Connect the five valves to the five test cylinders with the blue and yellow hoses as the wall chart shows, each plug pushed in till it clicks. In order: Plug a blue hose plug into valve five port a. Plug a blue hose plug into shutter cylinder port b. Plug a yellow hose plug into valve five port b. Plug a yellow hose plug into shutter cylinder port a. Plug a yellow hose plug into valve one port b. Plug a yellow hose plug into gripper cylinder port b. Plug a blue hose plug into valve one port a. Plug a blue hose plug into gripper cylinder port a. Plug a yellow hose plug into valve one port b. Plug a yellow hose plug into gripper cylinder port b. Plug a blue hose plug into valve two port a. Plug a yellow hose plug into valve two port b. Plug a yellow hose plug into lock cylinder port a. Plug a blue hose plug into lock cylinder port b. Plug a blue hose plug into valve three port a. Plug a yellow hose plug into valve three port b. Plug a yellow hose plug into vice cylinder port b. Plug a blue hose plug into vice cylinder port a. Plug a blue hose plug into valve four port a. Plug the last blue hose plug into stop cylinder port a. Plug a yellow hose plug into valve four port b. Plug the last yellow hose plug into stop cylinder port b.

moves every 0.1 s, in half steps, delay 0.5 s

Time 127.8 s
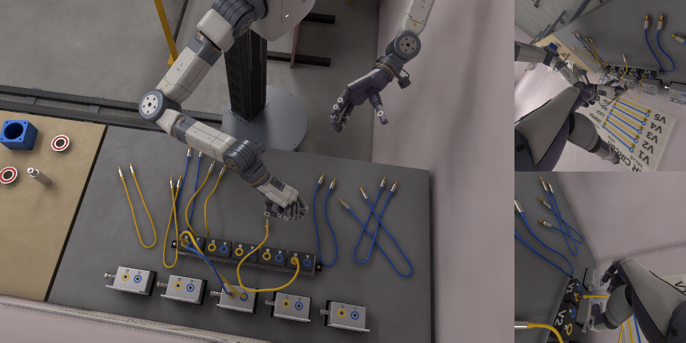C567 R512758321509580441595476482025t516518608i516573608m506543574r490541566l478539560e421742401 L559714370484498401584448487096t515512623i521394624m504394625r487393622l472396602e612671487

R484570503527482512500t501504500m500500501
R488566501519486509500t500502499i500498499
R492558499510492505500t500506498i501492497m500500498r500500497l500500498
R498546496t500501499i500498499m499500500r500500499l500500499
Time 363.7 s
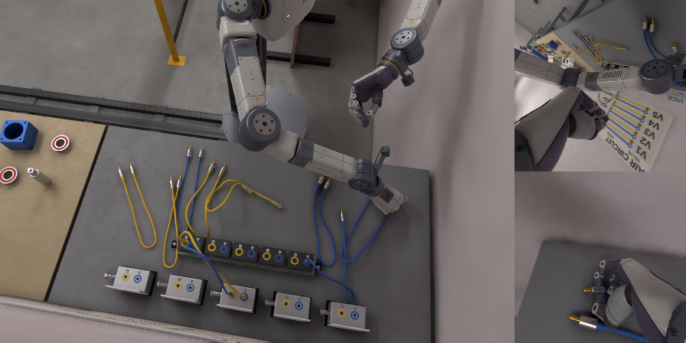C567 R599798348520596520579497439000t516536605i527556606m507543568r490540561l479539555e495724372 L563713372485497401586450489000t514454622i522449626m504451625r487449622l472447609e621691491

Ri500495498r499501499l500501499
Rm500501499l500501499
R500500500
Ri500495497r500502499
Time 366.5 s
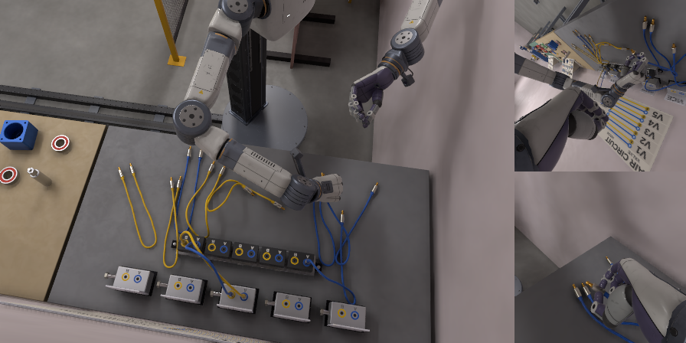C567 R541776353497596529598497519000t519536606i518558608m507545562r490543556l478542550e452716373 L563713372485497401586450489000t514454622i522449626m504451625r487449622l472447609e621691491

R496532500i502490494
R498520500t500506497i501494497
Rt500501500i500499500
Rt500498500i500502500
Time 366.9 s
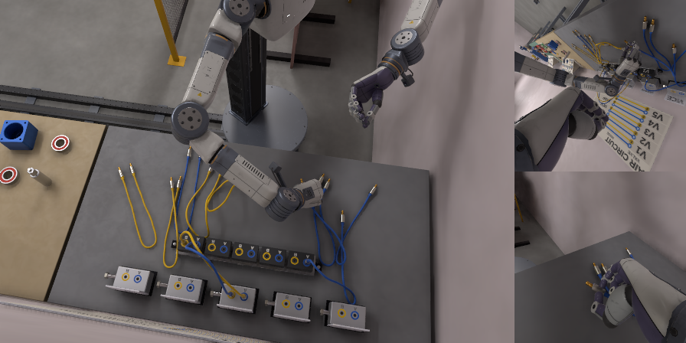C567 R529790354493595530595496532000t519536606i518558608m507545562r490543556l478542550e450720375 L563714372485497401586450489000t514454622i522449626m504451625r487449622l472447609e621691491

Rt501496501i500504499
R500502500t500494501i499506499m500499502r500499501l500499501
Rt500495501i499506500m500499506r500498503l500499503
Rt499498499i499503500r500497507l501498506
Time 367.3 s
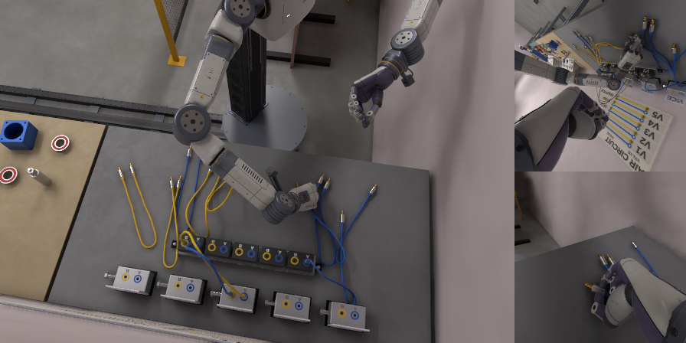C567 R528797354493595530595496532001t518535606i518558608m507546562r490544555l478542550e450723375 L563714372485497401586450489000t514454622i522449626m504451625r487449622l472447609e621691491

Rm500500506r500499504l500500504
R500496498i500499500m500500506r500497504l500500502
R502484494m500499505r500498503l500500502
R502472490m500499504r500499503
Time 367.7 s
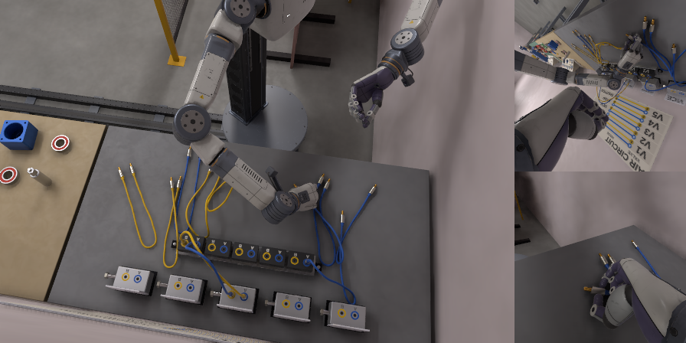C567 R527797354493595530595496532008t518531607i518562608m507545562r490544555l478541550e450723375 L563714372485497401586450489000t514454622i522449626m504451625r487449622l472447609e621691491

R502464490
R504462490r500501502l500500502e498482498
R504468490
R502478492
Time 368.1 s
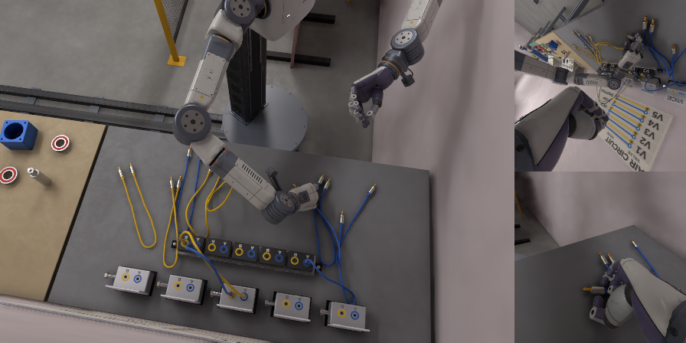C567 R527797354493595530595497532011t518529606i517565608m507544570r490541561l478540555e450723375 L563714372485497401586450489000t514454622i522449626m504451625r487449622l472447609e621691491

Rr500500501l501499501
hold
hold
R504482498500502500500i500501500
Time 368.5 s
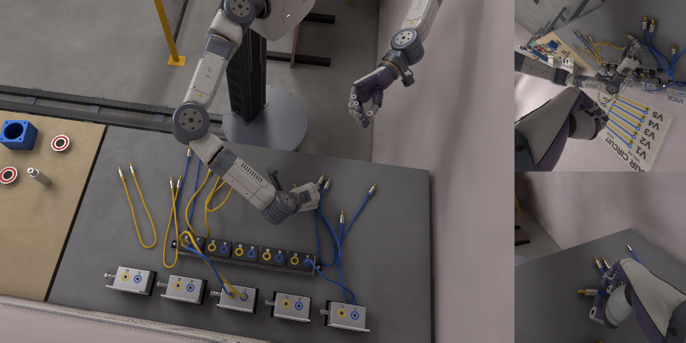C567 R528790352493595530595497532010t518529606i517565608m507543574r490540565l478540558e450720375 L563714372485497401586450489000t514454622i522449626m504451625r487449622l472447609e621691491

R510462494500506500500
R515440487500510500500
R519426483500514500500
R527412475500518500500
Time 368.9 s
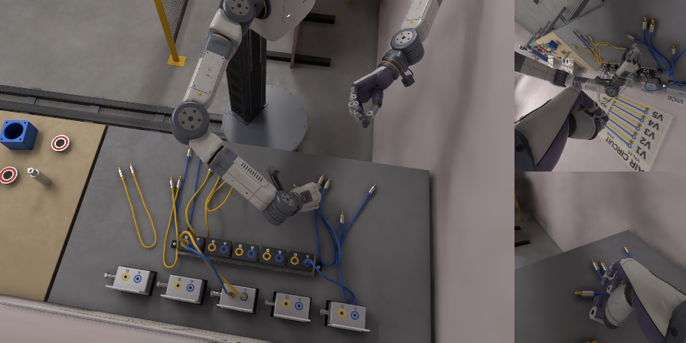C567 R528788351493595530595497532010t518529606i517565608m507543574r490540566l479539560e450719374 L563714372485497401586450489000t514454622i522449626m504451625r487449622l472447609e621691491

R536410466502520500500
R552418452502524500500e537482486
R561440441502526500500e559484479
R569480433502526500500e573496481
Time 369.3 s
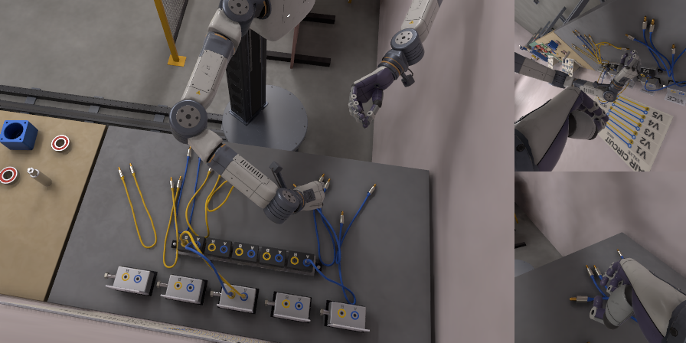C567 R530779349495595531596497527010t518529606i517566608m507543574r490540566l479539560e449718374 L563714372485497401586450489000t514454622i522449626m504451625r487449622l472447609e621691491

R569522431500526500500e581510482
R559558437500524500500
R548578448500522500500
R532588462500520500500
